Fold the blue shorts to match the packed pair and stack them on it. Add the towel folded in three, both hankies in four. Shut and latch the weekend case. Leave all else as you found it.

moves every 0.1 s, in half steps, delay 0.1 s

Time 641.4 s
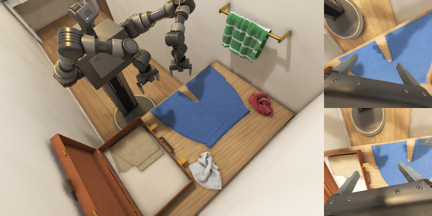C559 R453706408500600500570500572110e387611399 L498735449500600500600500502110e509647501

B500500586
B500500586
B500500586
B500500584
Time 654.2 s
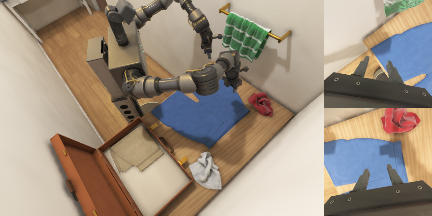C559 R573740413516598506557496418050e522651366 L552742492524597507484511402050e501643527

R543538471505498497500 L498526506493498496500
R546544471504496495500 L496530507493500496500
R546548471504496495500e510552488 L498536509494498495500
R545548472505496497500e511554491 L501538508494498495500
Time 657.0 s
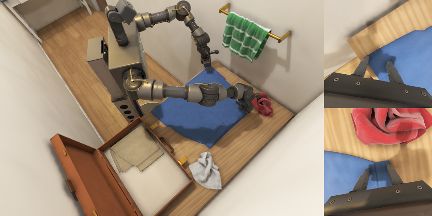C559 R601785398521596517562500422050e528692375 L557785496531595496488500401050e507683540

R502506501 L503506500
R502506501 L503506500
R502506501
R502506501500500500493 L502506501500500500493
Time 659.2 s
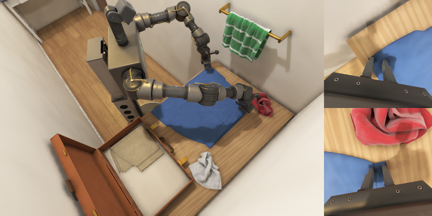C559 R601786398522596517562499421024e528693376 L557785496531595496488500401025e507684540

hold
L502508501
hold
R500508500499500502493 L502506501499500502493
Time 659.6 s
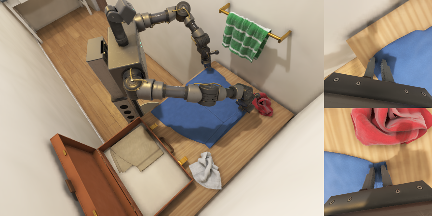C559 R601786398522596517562500421019e528693376 L557785496531595497488500401018e507684539

hold
hold
L500508500
R500508500500500500496 L500508500500500500496
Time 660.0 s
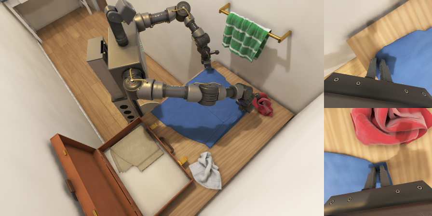C559 R601786398522596517562500421012e529693376 L558785496531595496488500401012e507684539

hold
hold
hold
R500508500502500501495 L500506503500500500495
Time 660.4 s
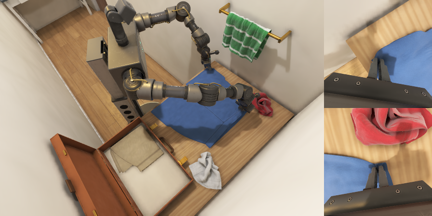C559 R601786398522596517562499421007e528693376 L558785495531595496488500401006e507684539

L500508503
hold
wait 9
R500506497 L497502500500500503500
R498502496 L493498496
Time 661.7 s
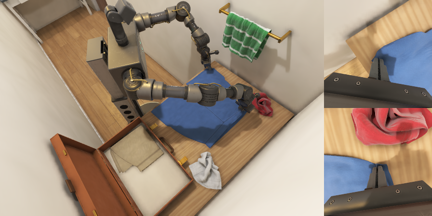C559 R601786398522596517562500421003e528693376 L557785495532595496488500401003e507684540

R494498492498500499500 L489490491500500506500
R489492488 L485482487500500506500
R486484486 L480472483499500507500
R486480486500500497500 L476470482501500508500
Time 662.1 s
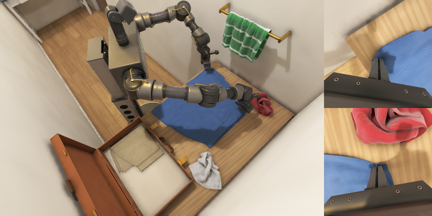C559 R600785397522596517562499421003e528691372 L556784494529596496488499401003e507682539

R485478487 L477468481501500508500
R485480487 L476470479501500508500
R485478487498500499500 L476468479499500507500
R483478489 L476468479499500507500
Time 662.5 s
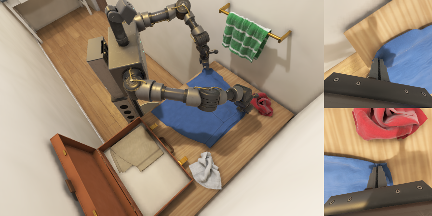C559 R597781394524596517562498421003e527687365 L551778490524597496488499401003e508678538

R482480487500500497500 L474468481499500507500
R485480487500500497500 L474470478499500507500
R485480487500500497500 L476470479499500507500
R485480487500500497500 L476470479498500509500
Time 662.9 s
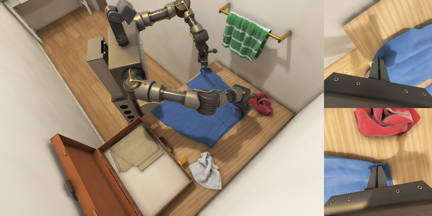C559 R594777392525595516562497421003e525683358 L546771486519598495488497401003e508673537

R486482488500500497500 L477472483499500507500
R488484490 L479474485498500506500
R491488492 L485482487499500504500
R492492494 L490488494
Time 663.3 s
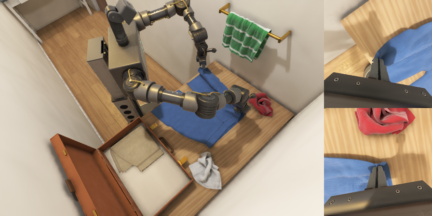C559 R591773390527595516562496421003e523680353 L541766482515599494488496401003e507669535

L495494496
R498498499498500499500
hold
hold
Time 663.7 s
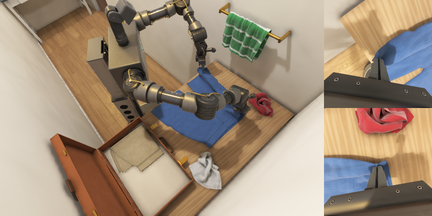C559 R590772389527595516562496421003e522679351 L540764481514599494488496401003e507668535

hold
hold
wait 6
R497496497 L494494498499500502500
R494492495 L490488494500500503500
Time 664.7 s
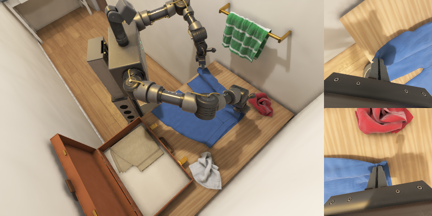C559 R590772389527595516562495421003e522679351 L540764481514599494488496401003e507668535

R491486492500500497500 L485480487499500504500
R485484490 L479474482499500507500
R483480486500500497500 L473468480499500507500
R482476484500500497500 L470464477499500507500
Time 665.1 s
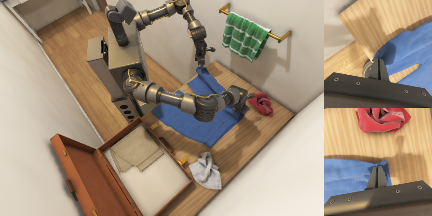C559 R588770387528595516562494421003e521677348 L537760479510599493489495401003e507666534

R480474486500500497500 L470462474498502509500e496470486
R479476485500500497500 L468462476499502510500
R480476483500500497500 L468462476499500510500
R480478483500502497500 L468462476498500509500
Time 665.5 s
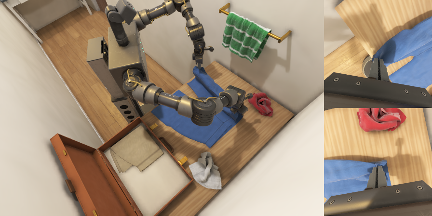C559 R584765384530594516561493421003e517674342 L531752474505600493488493401003e506661532

R482476484500500497500 L470464474498500509500
R479476485500500497500 L470462474498500509500
R479474485498500496500 L467464474499500510500
R480476483 L467462474499502510500
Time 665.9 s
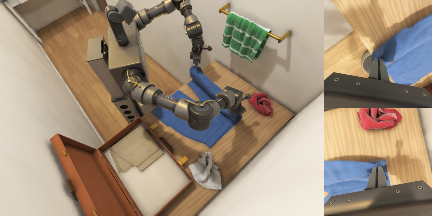C559 R581761382532593515561492421003e513671336 L525746469500600492489492401003e506656530

R480476483500500497500 L467464474499500510500
R480476483501500496500 L468462473497500510500
R479476485 L468464473497500510500
R477478483500500497500 L468464473498502509500
